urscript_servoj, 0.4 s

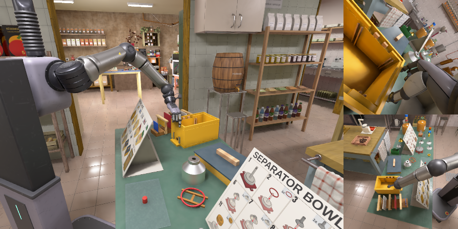R joints 112 8 -26 76 -16 -54 124, 445 -425 127, 0 0 -100, -68 -73 1, 44, tips 10 0 105, 13 77 106, 5 36 62, -8 34 55. Torso joints 829. Base. Camera -425 -759 517, 87 36 -34, 38 -92 -1
servoj([1.9622, 0.1386, -0.4559, 1.3341, -0.2848, -0.9402, 2.1608])
rq_move(115)
set_thumb([0.010, 0.000, 0.105])
set_index([0.013, 0.077, 0.106])
set_middle([0.005, 0.036, 0.062])
set_ring([-0.008, 0.034, 0.055])
set_torso([0.829])
set_base([0.000, 0.000, 0.0000])

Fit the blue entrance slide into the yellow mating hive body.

servoj([1.9831, 0.1120, -0.4536, 1.3806, -0.2797, -0.9273, 2.1801])
rq_move(176)
set_thumb([0.013, 0.012, 0.105])
set_index([0.013, 0.067, 0.106])
set_middle([0.005, 0.036, 0.058])
set_ring([-0.008, 0.034, 0.052])
set_base([0.000, 0.000, 0.0003])
